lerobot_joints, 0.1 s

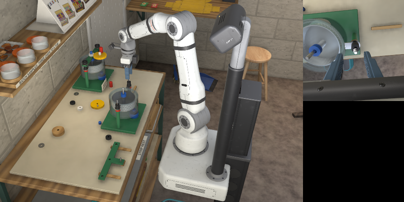R joints 33 11 111 0 58 -35, 436 -243 222, 1 -1 -100, 4 -100 1, 40. Torso joints 531. Base. Camera -55 1167 1166, 20 -78 -60, -97 -26 1
{"j1.pos": 32.7, "j2.pos": 10.5, "j3.pos": 111.0, "j4.pos": -0.4, "j5.pos": 57.8, "j6.pos": -34.7, "grip.pos": 36, "t1.pos": 530.5, "forward.pos": 0.0, "left.pos": 0.0, "turn_left.pos": 0.0}

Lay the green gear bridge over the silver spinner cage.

{"j1.pos": 28.7, "j2.pos": 6.4, "j3.pos": 113.9, "j4.pos": -0.5, "j5.pos": 59.2, "j6.pos": -30.8, "grip.pos": 36, "t1.pos": 530.5, "forward.pos": 0.0, "left.pos": 0.0, "turn_left.pos": 0.0}
